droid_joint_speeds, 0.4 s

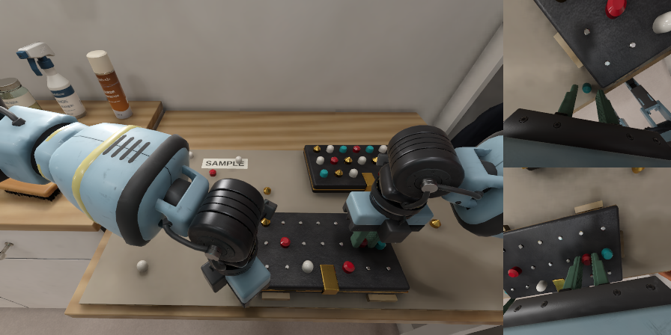R joints 96 52 -74 128 -98 98 -106, 390 -214 66, -1 0 -100, 0 -100 0, 18. L joints 120 17 -104 125 -93 77 -124, 321 27 41, -1 0 -100, -78 -63 1, 34. Torso joints 427. Base. Head 0 46. Camera 184 0 477, 70 0 -72, 0 -100 0

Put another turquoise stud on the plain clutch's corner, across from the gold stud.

[-0.04, 0.00, -0.02, -0.01, -0.06, -0.03, -0.02, 1.00, -0.07, -0.01, -0.07, -0.03, -0.10, -0.04, 0.00, 0.69, -0.001, 0.000, 0.000, 0.000, 0.00, 0.00]
